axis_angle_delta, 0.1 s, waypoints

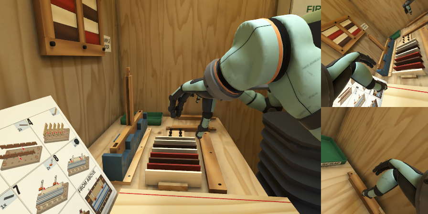R 366 -480 141, 26 -21 -94, 35 -89 30, 56, tips 12 5 105, 17 74 106, 3 74 106. L 432 205 227, 22 -26 -94, -60 72 -34, 59, tips 12 -4 105, 17 -75 106, 4 -75 105. Base. Camera 451 593 353, 9 -97 -24, -100 -9 -1

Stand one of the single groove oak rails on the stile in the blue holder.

right position: -0.8 -2.6 -2.2; rotation: 0.54 -0.59 -0.60 13.4; gripper: 5.7; thumb: 0.0 0.0 0.0; index: 0.0 0.1 0.0; middle: 0.0 0.0 0.0
left position: 0.1 0.0 0.0; rotation: -0.34 0.55 0.76 0.5; gripper: 5.9; thumb: 0.0 0.0 0.0; index: 0.0 0.0 0.0; middle: 0.0 0.0 0.0
base: 0.1 0.0 0.0
